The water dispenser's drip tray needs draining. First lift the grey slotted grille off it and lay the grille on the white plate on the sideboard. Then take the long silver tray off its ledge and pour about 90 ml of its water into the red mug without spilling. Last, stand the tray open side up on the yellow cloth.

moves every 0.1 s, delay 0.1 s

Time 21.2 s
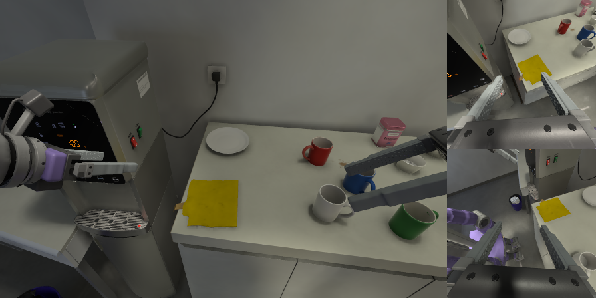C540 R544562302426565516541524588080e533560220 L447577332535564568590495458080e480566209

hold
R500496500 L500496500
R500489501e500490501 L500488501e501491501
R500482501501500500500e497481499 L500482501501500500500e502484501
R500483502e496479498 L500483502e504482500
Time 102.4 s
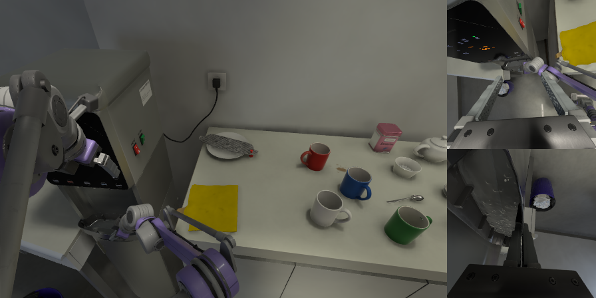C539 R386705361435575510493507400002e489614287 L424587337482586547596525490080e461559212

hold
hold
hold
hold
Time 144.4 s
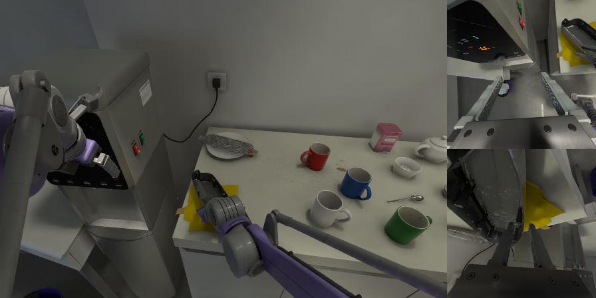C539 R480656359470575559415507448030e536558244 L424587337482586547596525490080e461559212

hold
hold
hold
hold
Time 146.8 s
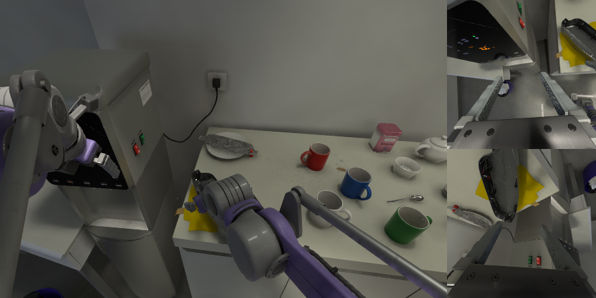C539 R481626347470576559415507448080e547556221 L424587337482586547596525490080e461559212

hold
hold
hold
hold
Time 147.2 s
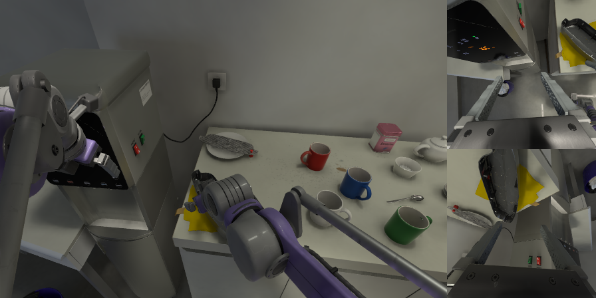C539 R481626347470576559415507448080e547556221 L424587337482586547596525490080e461559212

hold
hold
hold
hold
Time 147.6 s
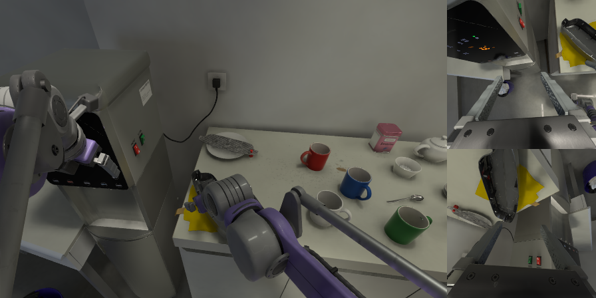C539 R481626347470576559415507448080e547556221 L424587337482586547596525490080e461559212

hold
hold
hold
hold
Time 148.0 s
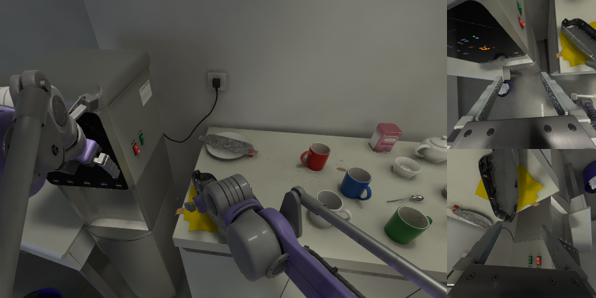C539 R481626347470576559415507448080e547556221 L424587337482586547596525490080e461559212

hold
hold
hold
hold
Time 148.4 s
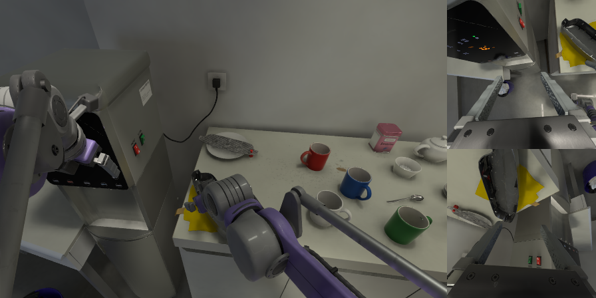C539 R481626347470576559415507448080e547556221 L424587337482586547596525490080e461559212

hold
hold
hold
hold
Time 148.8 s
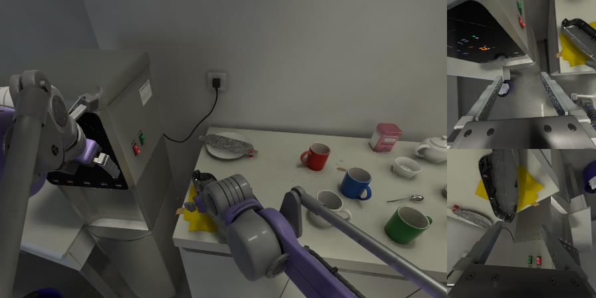C539 R481626347470576559415507448080e547556221 L424587337482586547596525490080e461559212

hold
hold
hold
hold
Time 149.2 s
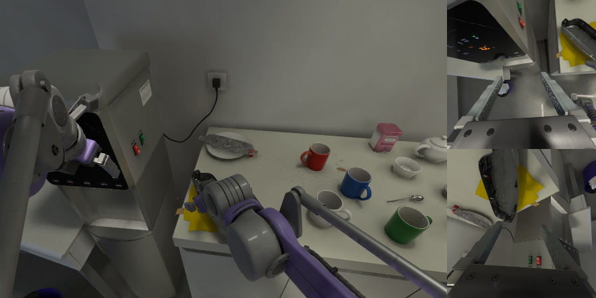C539 R481626347470576559415507448080e547556221 L424587337482586547596525490080e461559212

hold
hold
hold
hold
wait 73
done
